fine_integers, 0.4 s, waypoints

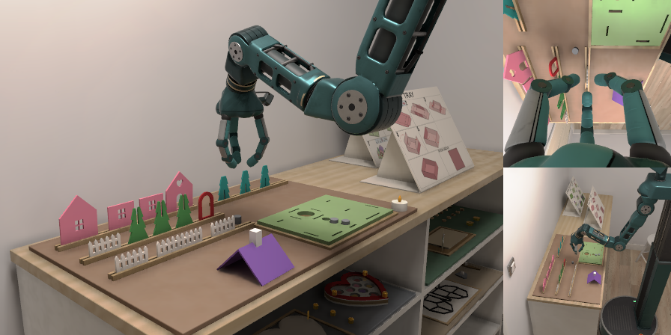R 502 -84 968, 0 0 -100, -80 60 0, 28, tips 0 -22 153, 19 11 152, -19 11 153. Base. Camera -107 744 1193, 56 -80 -23, -82 -57 -1
50217,-8430,96761,-14080,28079,8,2787,0,-2232,15282,1922,1109,15240,-1923,1110,15253,0,0,0

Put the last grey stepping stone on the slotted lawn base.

53006,-11486,86125,-16314,26854,-28,2802,0,-2241,15281,1903,1083,15237,-1897,1080,15245,-1,0,-4
